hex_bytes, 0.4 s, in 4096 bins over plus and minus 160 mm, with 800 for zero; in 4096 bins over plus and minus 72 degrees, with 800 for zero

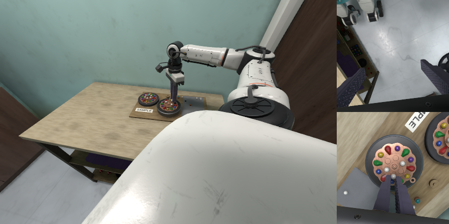R 30 393 541, 0 100 0, -37 0 93, 11. L -453 28 -183, 0 100 0, -49 0 -87, 128. Base. Head -61 43. Camera 483, 0 68 73, 100 0 0

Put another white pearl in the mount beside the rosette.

8038038318067FE7FDF06800800800800800800000800800800800800
